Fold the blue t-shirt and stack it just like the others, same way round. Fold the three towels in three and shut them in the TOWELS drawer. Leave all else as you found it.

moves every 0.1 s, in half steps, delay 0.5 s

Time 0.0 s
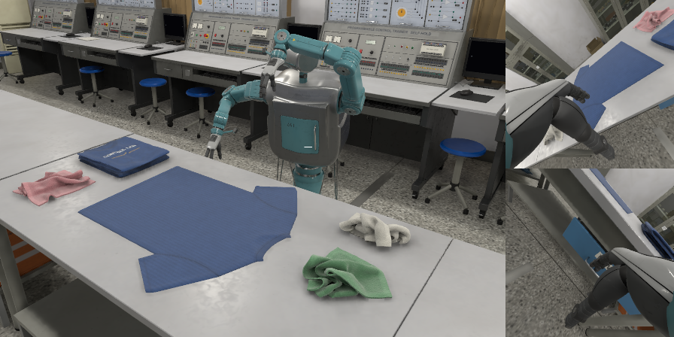C525 R447723754500600500456500410096t515488623i521606624m504606625e467662847 L514614685500600500544500590096t515512623i521394624m504394625e593584685

hold
R500496500 L499496502
R500486500e509504503 L501484503e493502491
R500472500e513500505 L502470505e487498489
R500458500e511490504 L503458503497500501500e489488494
R499450502500500500500e507482504 L501450503e489480501
R500444500e505478504 L500444500e488476504
R500448500e503474503 L500448500e491474507
R500454500e501472503 L500456500e494472506
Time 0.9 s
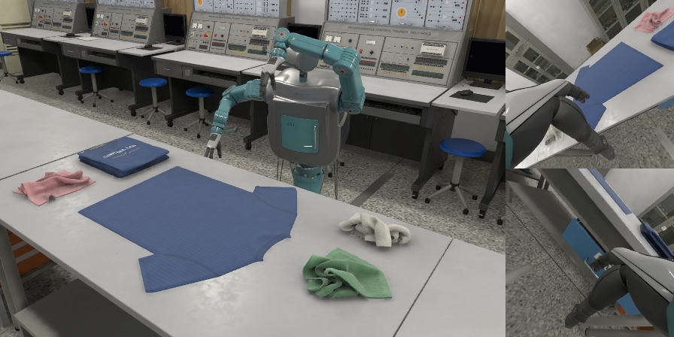C525 R447719753500600500456500410096t515488623i521606624m504606625e469662847 L514610686500600500544500590096t515512623i521394624m504394625e591583684

R500458500500500500500e501472503 L500460500e496472507
R500458500e502472501 L500458500e496472507
R500456500e500470500 L500456500e495470509
R500458500e500470500 L498458499e495470509
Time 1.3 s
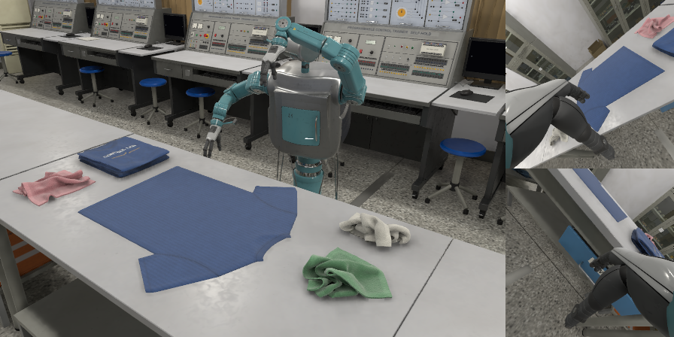C525 R447708754500600499456499410096t515488623i521606624m504606625e470658848 L515599686499600499544501590096t515512623i521394624m504394625e589578684

R500458500e500470500 L498460499e496472507
R500458500e500470500 L499460497e494474506
R500458500e501470498 L499460497e492476506
R500462500e501472498 L499462497e492478506
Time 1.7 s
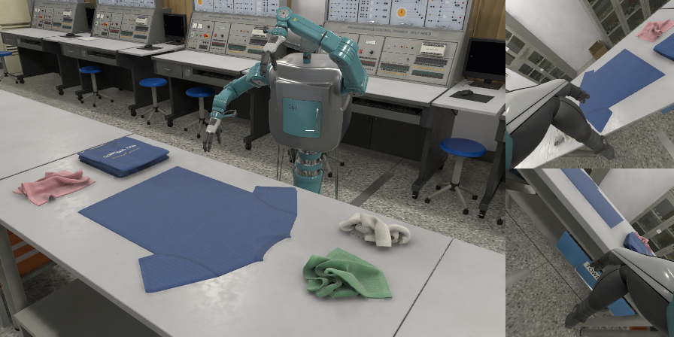C525 R447697754500600499456499410096t515488623i521606624m504606625e470652848 L515588686499600499544501590096t515512623i521394624m504394625e588572686

R501468498e503476497 L499468497503500499500e490484503
R500480500e506482496 L499482497e490494499
Re505492498 L499494497e489506494
R500500500
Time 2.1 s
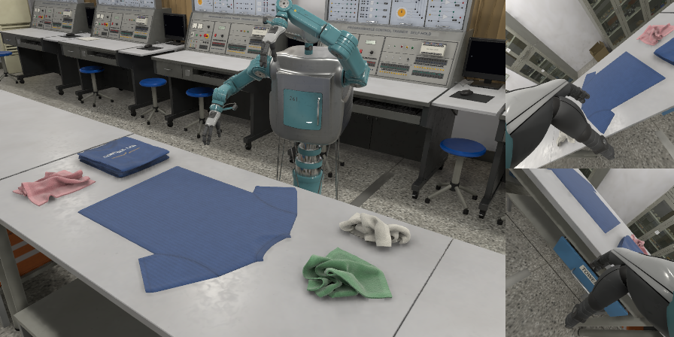C525 R447690754500600500456499410096t515488623i521606624m504606625e470645848 L514581686499600499544501590096t515512623i521394624m504394625e587566688

hold
R500498500500500500500
hold
L500498500 B501500499
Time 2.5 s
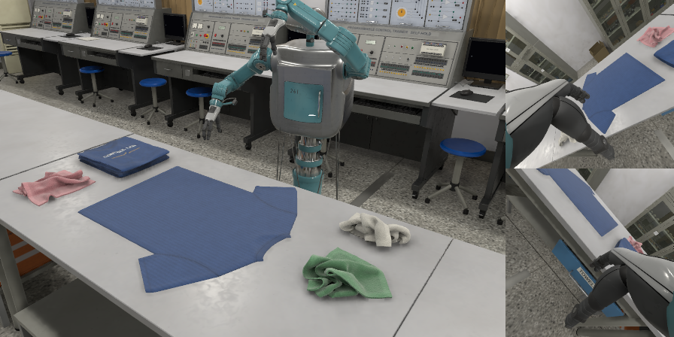C525 R448685754500600500456499410096t515488623i521606624m504606625e471641847 L514576686500600500544500590096t515512623i521394624m504394625e585565688

B510498493
B524495482
B538492471
B548490464
